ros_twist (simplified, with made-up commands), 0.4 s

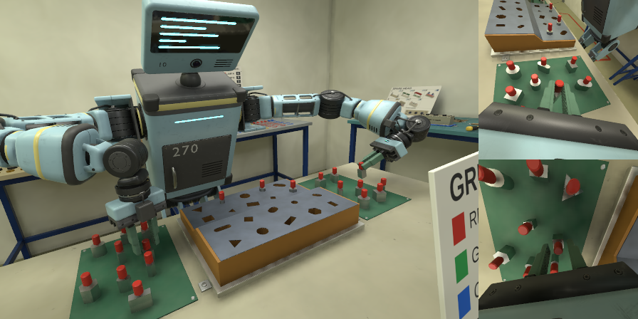R 417 -248 47, 0 0 -100, -35 94 0, 34. L 442 477 88, -33 -78 -53, -91 42 -4, 15. Base. Camera 945 -258 378, -85 43 -29, 47 88 -7

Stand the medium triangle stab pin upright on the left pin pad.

right_twist: {linear: {x: 0.000, y: 0.000, z: 0.000}, angular: {x: 0.00, y: 0.00, z: 0.00}}
right_gripper: {position: 0.034}
left_twist: {linear: {x: 0.003, y: 0.003, z: -0.067}, angular: {x: -0.22, y: 0.18, z: 0.08}}
left_gripper: {position: 0.011}
cmd_vel: {linear: {x: 0.000, y: 0.000}, angular: {z: 0.000}}
